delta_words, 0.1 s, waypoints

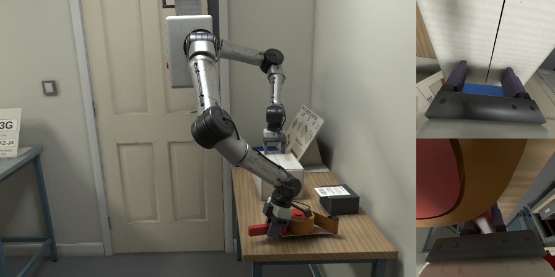R 189 645 1052, -29 95 -6, 19 -1 -98, 22. L 288 529 1551, 0 100 0, -100 0 3, 69. Base. Camera 680, -1 28 96, 100 4 0

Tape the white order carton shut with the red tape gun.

R right 5 up 82 away 7 tipnear 8 ccw 8 tipright 3 close 22 L down 5 near 1 tipaway 0 open 1 B500500500
